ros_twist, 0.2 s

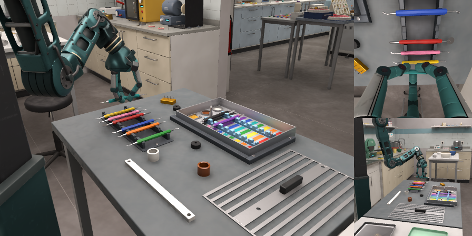R 418 -61 72, 0 0 -100, -28 96 0, 14, tips 0 -15 152, 12 7 152, -14 8 153. Base. Camera -418 -412 402, 89 19 -42, 20 -98 -2

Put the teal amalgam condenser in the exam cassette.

twist: {linear: {x: -0.027, y: -0.227, z: 0.009}, angular: {x: 0.01, y: -0.01, z: -0.14}}
gripper: {position: 0.000}
thumb: {thumb_x: 0.000, thumb_y: 0.000, thumb_z: 0.000}
index: {index_x: 0.000, index_y: 0.000, index_z: 0.000}
middle: {middle_x: 0.000, middle_y: 0.000, middle_z: 0.000}
cmd_vel: {linear: {x: 0.000, y: 0.000}, angular: {z: 0.00}}
